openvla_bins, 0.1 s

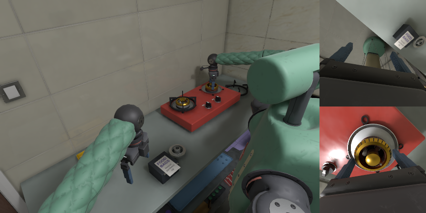R 417 -175 1563, 8 84 54, 9 -54 84, 110. L -75 212 688, 8 84 54, 40 -52 75, 110. Base. Camera 863, -7 -84 -54

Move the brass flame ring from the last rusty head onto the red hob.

128 128 128 128 128 128 254 128 128 128 128 128 128 255 128 128 128
